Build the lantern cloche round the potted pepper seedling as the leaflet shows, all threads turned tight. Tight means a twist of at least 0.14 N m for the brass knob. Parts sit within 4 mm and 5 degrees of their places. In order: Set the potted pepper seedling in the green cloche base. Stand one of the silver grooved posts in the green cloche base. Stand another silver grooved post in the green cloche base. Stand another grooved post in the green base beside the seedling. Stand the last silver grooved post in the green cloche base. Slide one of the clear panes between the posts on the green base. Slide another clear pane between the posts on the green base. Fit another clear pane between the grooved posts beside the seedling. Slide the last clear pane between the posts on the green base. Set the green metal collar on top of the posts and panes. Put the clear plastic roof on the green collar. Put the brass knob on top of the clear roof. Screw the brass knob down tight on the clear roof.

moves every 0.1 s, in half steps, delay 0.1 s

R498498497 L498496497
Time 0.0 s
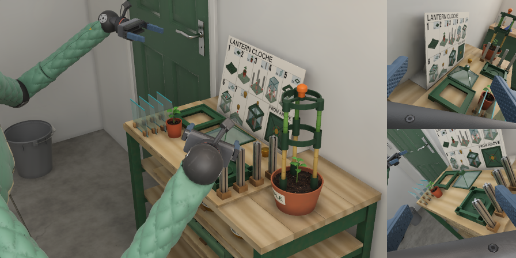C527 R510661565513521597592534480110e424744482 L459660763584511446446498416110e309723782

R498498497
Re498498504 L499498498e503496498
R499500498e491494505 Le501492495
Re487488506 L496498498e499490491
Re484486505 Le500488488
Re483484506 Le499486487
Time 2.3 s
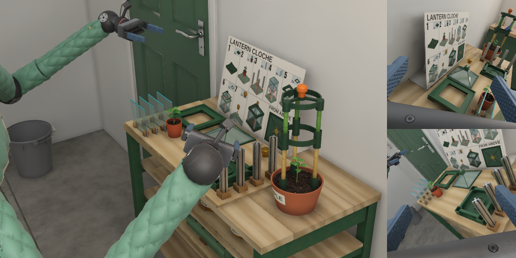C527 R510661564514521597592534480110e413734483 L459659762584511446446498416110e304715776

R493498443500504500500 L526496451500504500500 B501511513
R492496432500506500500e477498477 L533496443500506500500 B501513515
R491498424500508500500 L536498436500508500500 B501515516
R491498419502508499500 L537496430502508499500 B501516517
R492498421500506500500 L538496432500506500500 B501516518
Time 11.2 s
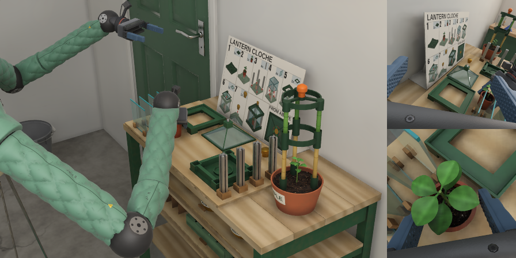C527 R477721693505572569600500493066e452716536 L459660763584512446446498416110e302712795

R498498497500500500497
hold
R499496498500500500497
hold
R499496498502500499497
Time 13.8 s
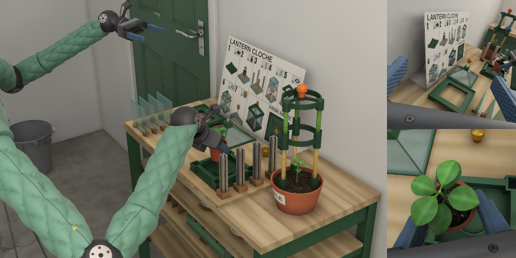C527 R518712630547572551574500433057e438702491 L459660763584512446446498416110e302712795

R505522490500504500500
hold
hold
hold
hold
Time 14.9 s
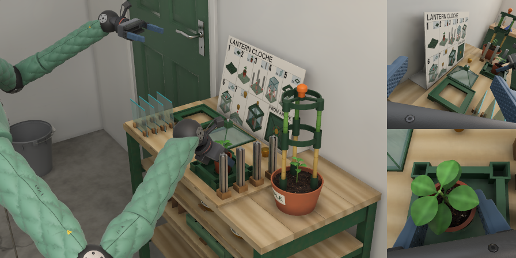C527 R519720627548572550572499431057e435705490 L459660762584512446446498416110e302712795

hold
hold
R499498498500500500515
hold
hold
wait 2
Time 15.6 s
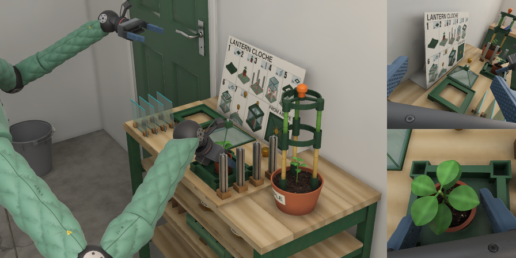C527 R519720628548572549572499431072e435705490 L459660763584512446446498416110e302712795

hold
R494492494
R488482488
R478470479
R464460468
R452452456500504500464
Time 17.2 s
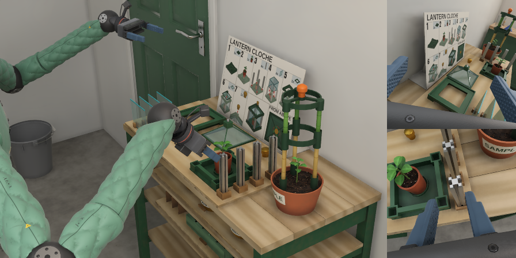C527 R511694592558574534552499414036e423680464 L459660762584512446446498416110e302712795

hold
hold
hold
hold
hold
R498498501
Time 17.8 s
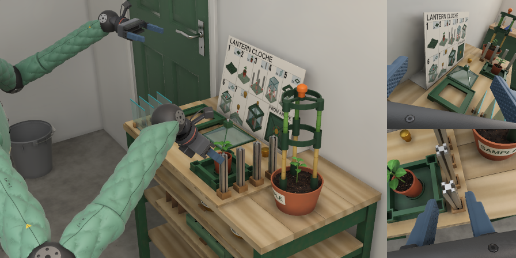C527 R512694592558574534551499414036e423680464 L459660762584512446446498416110e302712795

hold
hold
hold
R505508504
R515518510
R524530516
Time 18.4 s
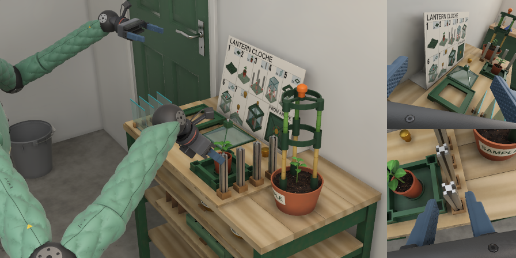C527 R514697593558574534551499414036e424682466 L459659762584512446446498416110e302712795

R528534516
R524530513
R516522511
R508510505501500502500
hold
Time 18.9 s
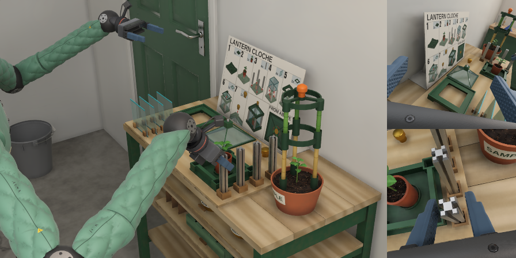C527 R520704596557575534551500414036e426688470 L459660762584512446446498416110e302712795

hold
R497498499500500500464
hold
hold
hold
hold
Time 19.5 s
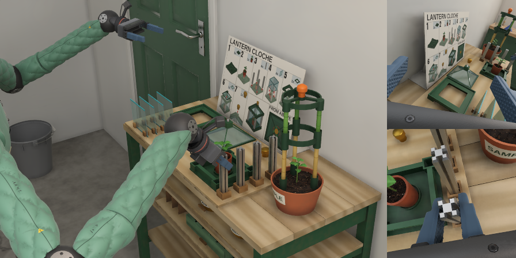C527 R520704596557575534551500414017e426688470 L459660762584512446446498416110e302712795

hold
R499494498
R499480498
R497466499
R494452506
R489446516
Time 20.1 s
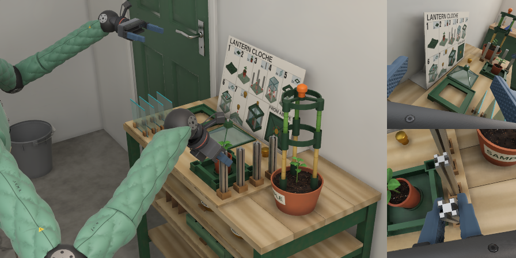C527 R519698597557575534551500414017e428687471 L459660762584512446446498416110e302712795

R477452540
R465468561
R456478581e547532562
R448484592501500497500
R447490593
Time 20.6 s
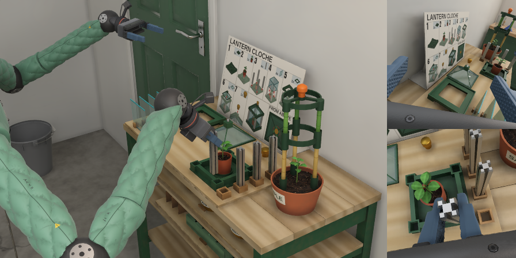C527 R512691610557575534551500414017e435690480 L459660762584512446446498416110e302712795

R445496594
R452504583
R458512570500498500500
R474522542
R487524517
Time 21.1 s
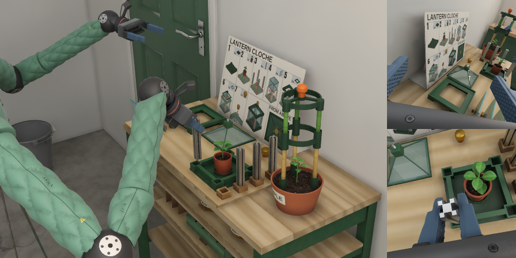C527 R500693633558574535552499415017e445702500 L459660763584512446446497416110e302712795

R497514502
R498504497
hold
hold
hold
hold
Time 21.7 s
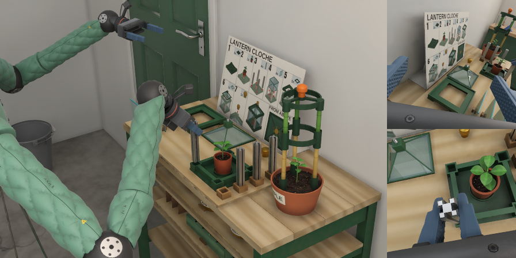C527 R499695633557574535552500415017e444703500 L459660763584512446446498416110e302712795

hold
R500498496
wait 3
R499506498500502500500
R499514498
R499522498
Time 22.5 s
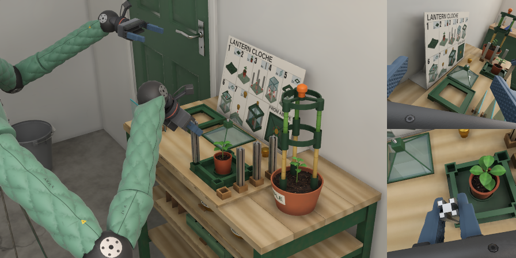C527 R499697633558574534551500414017e444703500 L459660763584512446446498416110e302712795

R500522496
R498522497
R498518497500500500500
hold
hold
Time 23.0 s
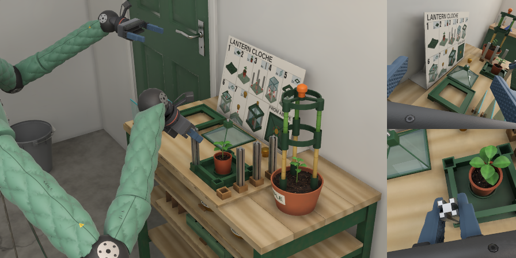C527 R499702633558574534551500414017e442705499 L459660763584512446446498416110e302712795

R499498498
hold
R501498497500500500517
hold
hold
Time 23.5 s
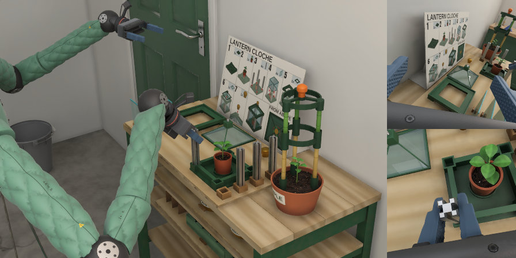C527 R500702633557574534551500414030e442705499 L459660763584512446446498416110e302712795

hold
R496496498
R489486493
R479476485
R463466473
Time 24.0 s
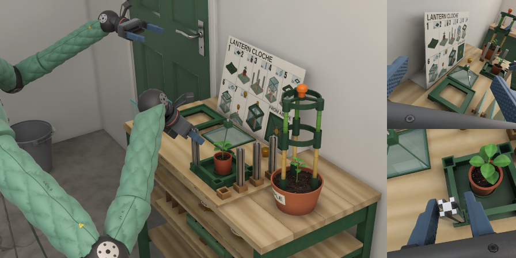C527 R498701632557574534551500414034e442704498 L459660763584512446446498416110e302712795

R452462464
R458466451
R478474441
R515484437
R549486435
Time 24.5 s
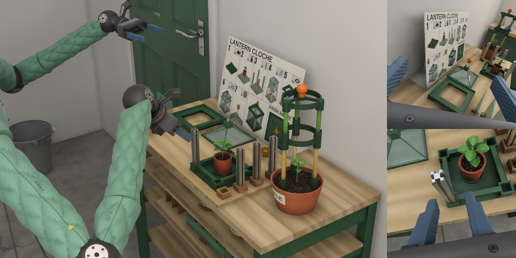C527 R490693621558574534551500414034e436697485 L459659762584511446446498416110e302712795

R574488434e483458457
R585490436e487462463
R589492439500500500500e492470475
R591494442
R580500454
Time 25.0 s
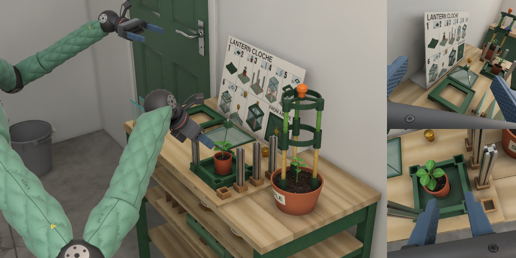C527 R511692605557575534552500414034e432688475 L459660762584512446446498416110e302712795

R570506465
R550510482
R529512494
R513508499
hold
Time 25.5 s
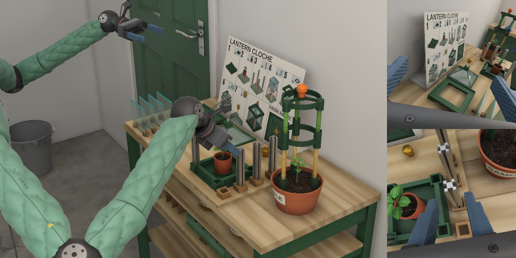C527 R525694600557575534552500414034e433688476 L459660762584512446446498416110e302712795

hold
R497496499
hold
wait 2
R498496501
hold
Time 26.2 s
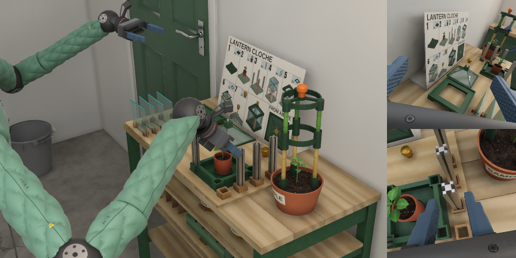C527 R526694600557575534551500414034e433688476 L459660762584512446446498416110e302712795

hold
R497498499
hold
R503504501
R510512505
R519524512
R525534515
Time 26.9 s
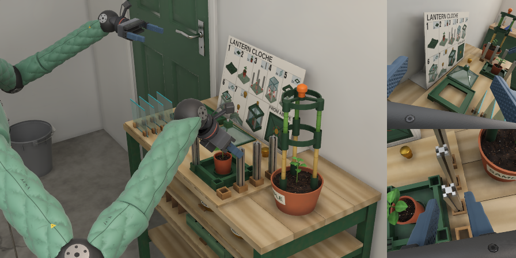C527 R528697601557575534551500414034e434690478 L459660762584512446446498416110e302712795

R525536515
R521528511
R511514507
R504504502
hold
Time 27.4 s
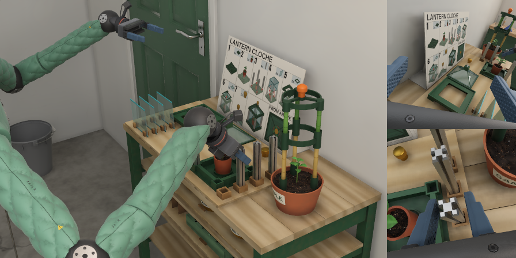C527 R532704604557575534551500414034e435694482 L459660762584512446446498416110e302712795

hold
R499498498500500500466
hold
hold
hold
hold
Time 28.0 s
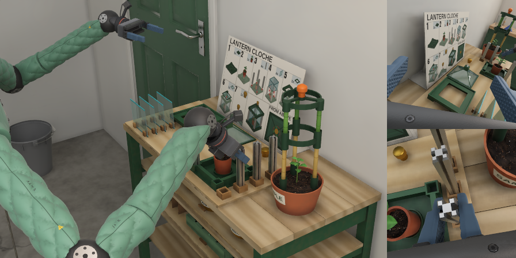C527 R532704604557575534552500414017e435694482 L459660762584512446446498416110e302712795

hold
R499488498
R499474498
R495460499
R488450500
R472452503
R450462507
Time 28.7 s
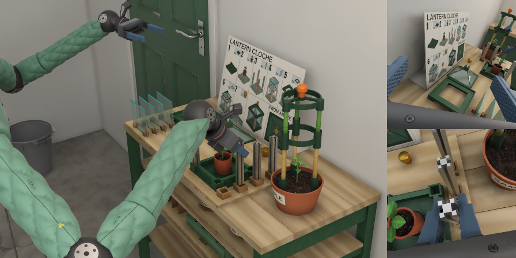C527 R531696604557575534551500414017e437691482 L459660762584512446446498416110e302712795

R434478510
R429492510
R441504508
R465516505
R485518502
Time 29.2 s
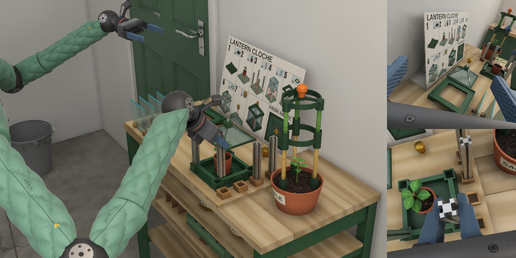C527 R516693607557575534551500414017e434691479 L459659762584512446446498416110e302712795

hold
hold
hold
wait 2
R498498497
hold
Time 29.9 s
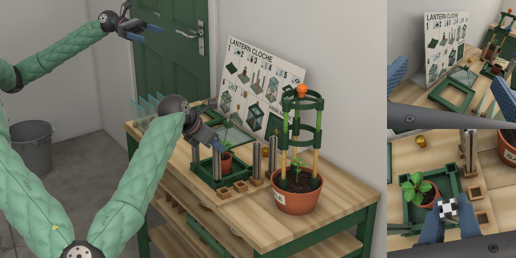C527 R515695607557575534551500414017e433691479 L459660762584512446446498416110e302712795

R498498497
hold
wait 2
R499506498502500499500
R499516498
R499522498
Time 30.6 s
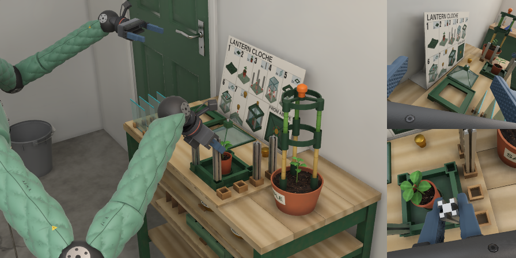C527 R515697607557574535551500414017e433691478 L459660762584512446446498416110e302712795

R499522498e499506503
R499520498
R499516498
R497508499
hold
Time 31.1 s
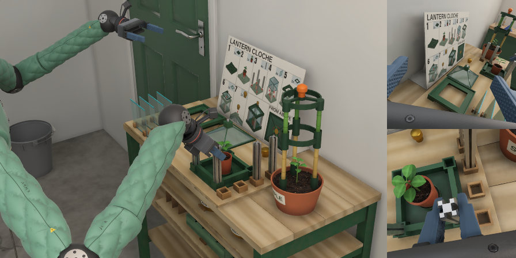C527 R515702607557574535551500414017e431693477 L459660762584512446446498416110e302712795

hold
R499500498500500500517
hold
hold
hold
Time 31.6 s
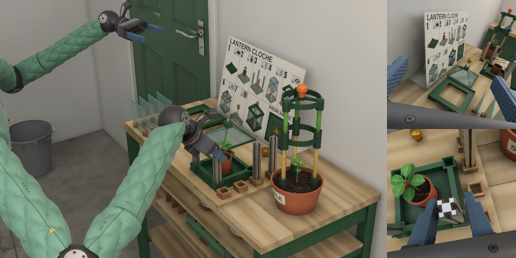C527 R515703607558574535551500414034e431693477 L459660762584512446446498416110e302712795

R496494498
R490486495
R482474490
R472456482
R469442479
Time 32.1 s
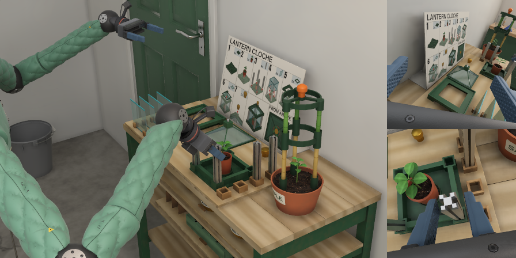C527 R512698605558574535551500414034e430690475 L459660762584512446446498416110e302712795

R484436486
R507438496
R538458505
R566482509
R585506509
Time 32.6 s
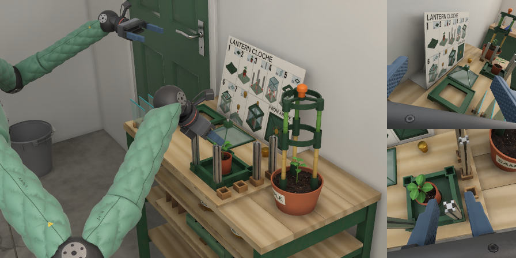C527 R518687604557574535552500414034e435687478 L459660763584512446446498416110e302712795

R590518509500500500500
R582526508
R568528508
R544524506
R525518506
